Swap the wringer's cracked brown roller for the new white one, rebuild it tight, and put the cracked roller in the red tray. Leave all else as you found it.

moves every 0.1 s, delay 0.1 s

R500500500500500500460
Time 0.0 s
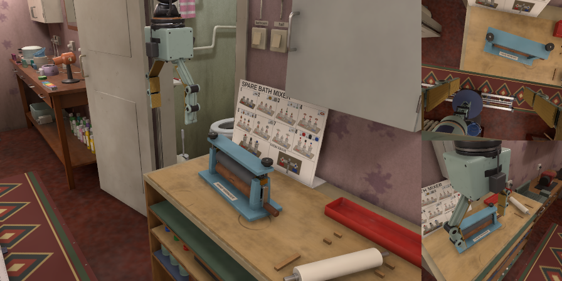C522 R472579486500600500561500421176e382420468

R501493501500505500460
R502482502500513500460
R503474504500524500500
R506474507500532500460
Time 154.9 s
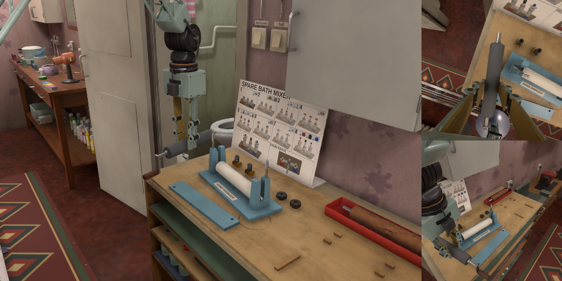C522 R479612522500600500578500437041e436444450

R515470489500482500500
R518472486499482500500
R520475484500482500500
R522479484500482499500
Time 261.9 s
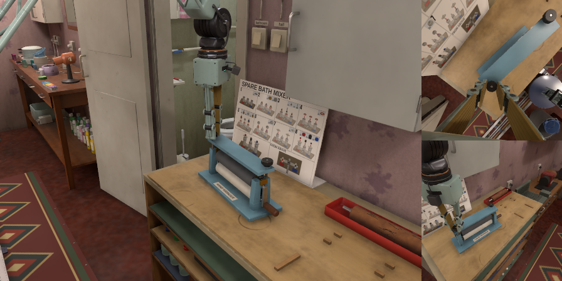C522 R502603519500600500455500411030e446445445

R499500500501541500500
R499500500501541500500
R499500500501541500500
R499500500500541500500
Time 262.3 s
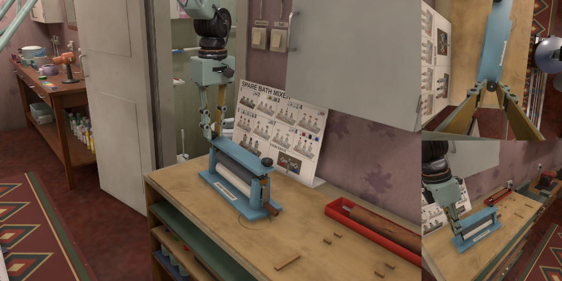C522 R502603518501600500408500460030e446444445

R499500500500541500500
R499500500501538500500
R499500500501524500500
R499500500500509500500
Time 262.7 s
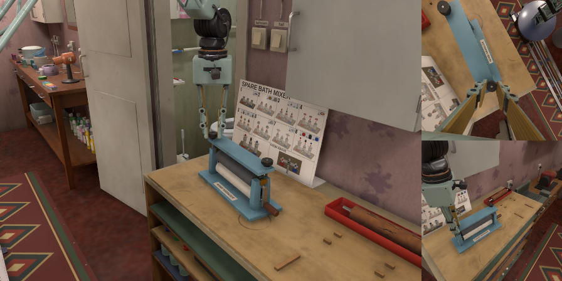C522 R502603518500600500400500508030e446445445

hold
hold
R499500500500499500512
hold
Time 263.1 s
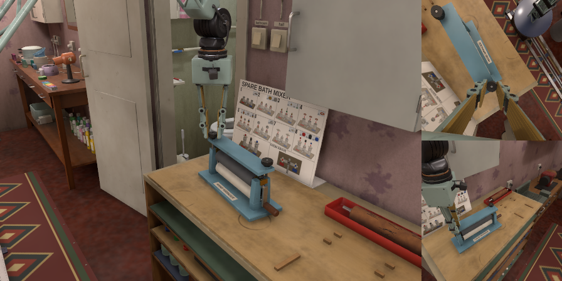C522 R502603518500600500401500512030e446444445

hold
hold
R501500500500497500500
R501500500500483500500
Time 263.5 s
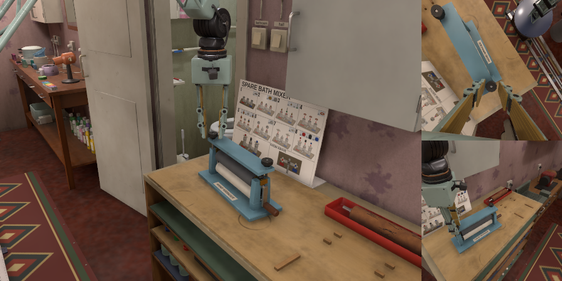C522 R501603518500600500400500509042e445444445

R500500500500468500500
R500500500500460500500
R500500500500459500500
R500500500500459500500
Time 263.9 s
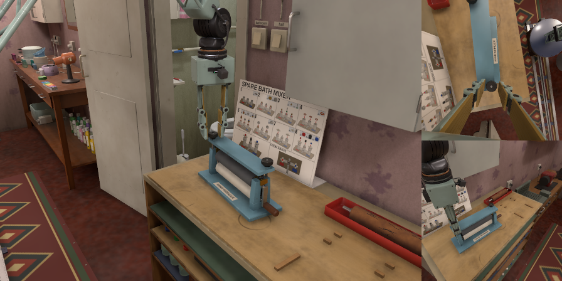C522 R502603518500600500410500457042e446444445

R500500500500459500500
R500500500500459500500
R500500500500459500500
R500500500500459500500
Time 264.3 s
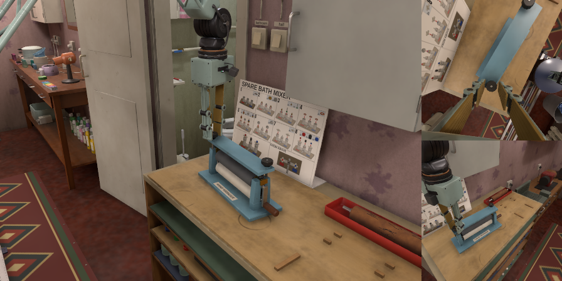C522 R502603518500600500451500413042e446444444

R500500500500459500500
R500500500500459500500
R500500500500459500500
R500500500500459499500
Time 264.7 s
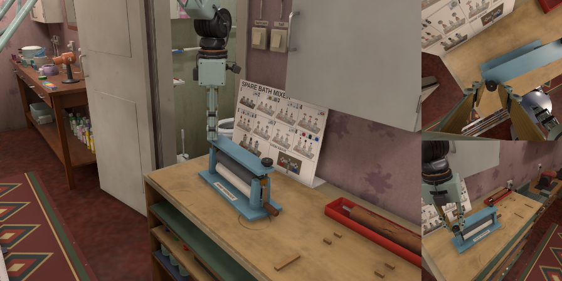C522 R501603518500600501511501401042e446444444

R500500500500459499500
R500500500499459500500
R500500500499459500500
R500501501500459500500
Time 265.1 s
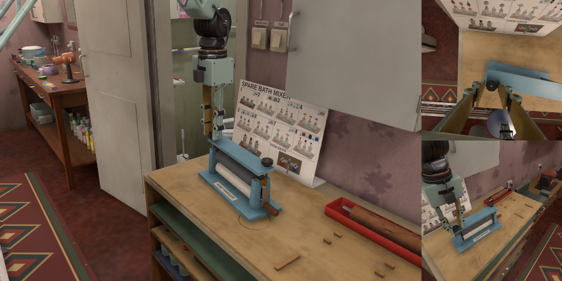C522 R502603518500600500560500420042e446444445

R499500500500459500500
R500500500500459500500
R500500500500459500500
R500499500500459500500
